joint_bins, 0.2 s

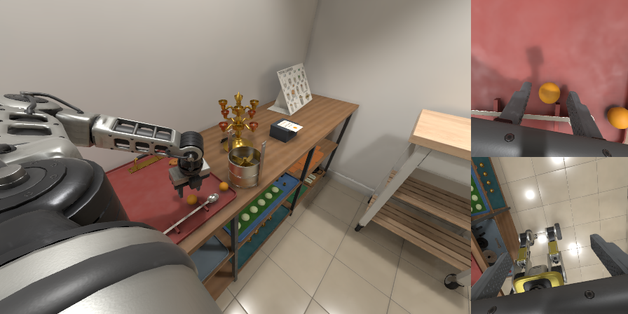R joints 152 34 -119 93 -41 99 -130, 370 -163 1253, 0 0 -100, 0 -100 0, 110. L joints 86 96 -112 126 -116 80 116, 265 445 866, -5 26 -96, 98 -16 -9, 50. Torso joints 426. Base. Head 45 38. Camera 101 61 1311, 56 56 -62, 71 -71 0

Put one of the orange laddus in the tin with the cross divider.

128 128 128 128 128 128 128 255 119 120 120 121 120 114 136 117 128 128 128 128 128 128
